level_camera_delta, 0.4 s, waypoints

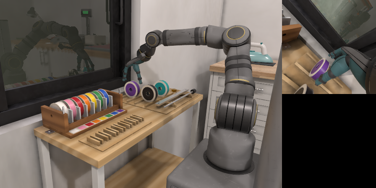R -35 253 1013, 0 100 0, -82 0 58, 81, tips 13 -8 104, 17 84 106, 3 87 105. Base. Camera 322, 1 30 95, 100 -2 0

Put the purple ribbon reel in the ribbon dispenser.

R500531500500501500500t500500500i500502499m500499501 B500500500
